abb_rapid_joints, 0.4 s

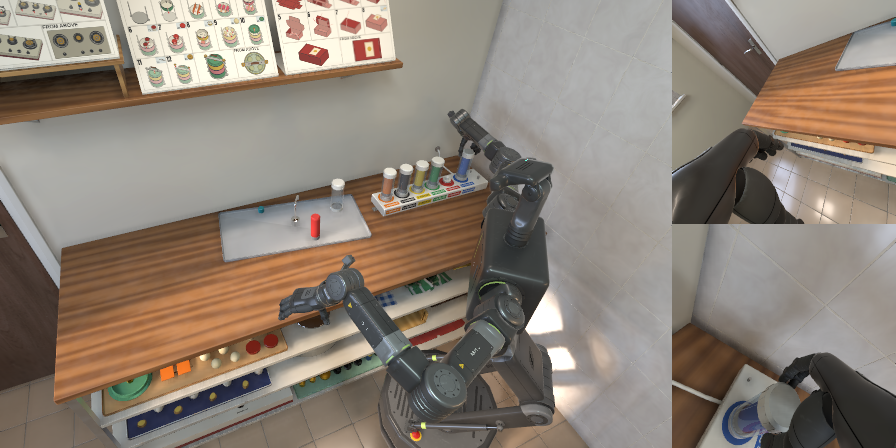R joints 111 95 -99 51 45 -102 94, 139 -848 1016, -1 0 -100, -81 -59 0, 62, tips 16 8 125, 24 85 125, 6 85 125, -10 42 57, -22 42 51. L joints 117 66 -100 103 81 -71 38, 510 338 1110, 0 0 -100, -100 0 0, 96, tips 15 12 123, 21 -106 124, 4 -106 125, -13 -107 122, -28 -104 102. Torso joints 304. Base. Camera 267 958 2064, 20 -71 -68, -95 -31 4
T_ROB_R: MoveAbsJ [111.3,95.0,-99.0,51.4,44.8,-102.0,93.6], vmax, fine, tool0;
T_ROB_R: g_MoveTo 62.2;
T_ROB_R: Set_thumb [15.6,7.9,124.5];
T_ROB_R: Set_index [23.8,85.0,125.4];
T_ROB_R: Set_middle [6.3,85.2,124.9];
T_ROB_R: Set_ring [-9.8,42.5,56.6];
T_ROB_R: Set_little [-22.0,41.5,51.1];
T_ROB_L: MoveAbsJ [117.3,66.3,-100.2,102.6,80.6,-71.0,38.2], vmax, fine, tool0;
T_ROB_L: g_MoveTo 96.0;
T_ROB_L: Set_thumb [15.1,12.0,123.1];
T_ROB_L: Set_index [21.1,-105.7,124.2];
T_ROB_L: Set_middle [4.0,-106.2,125.3];
T_ROB_L: Set_ring [-12.5,-106.9,121.5];
T_ROB_L: Set_little [-28.1,-104.4,102.2];
Set_torso [303.8];
Set_base [0.0,0.0,0.0];

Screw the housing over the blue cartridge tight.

T_ROB_R: MoveAbsJ [117.9,112.7,-93.8,72.5,46.7,-81.0,47.3], vmax, fine, tool0;
T_ROB_R: g_MoveTo 63.1;
T_ROB_R: Set_thumb [14.6,7.7,124.5];
T_ROB_R: Set_index [23.7,85.5,125.4];
T_ROB_R: Set_middle [6.2,84.9,124.9];
T_ROB_R: Set_ring [-9.8,40.4,63.1];
T_ROB_R: Set_little [-21.5,39.4,55.3];
Set_base [-0.2,-0.1,0.0];
